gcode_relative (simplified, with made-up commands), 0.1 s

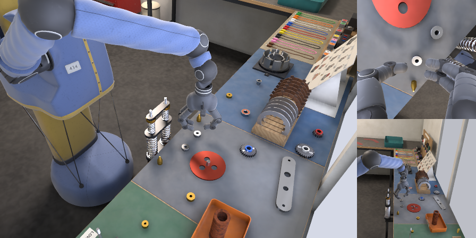R 768 22 45, -1 0 -100, -88 -48 1, 38, tips 0 -31 159, 15 29 160, -15 29 160. Base. Camera 1088 -664 782, -38 63 -68, 84 54 3

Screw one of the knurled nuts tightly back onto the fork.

G91 G1 X-0.1 Y-0.4 Z-3.7 A0.0 B0.0 C0.0 S37.7
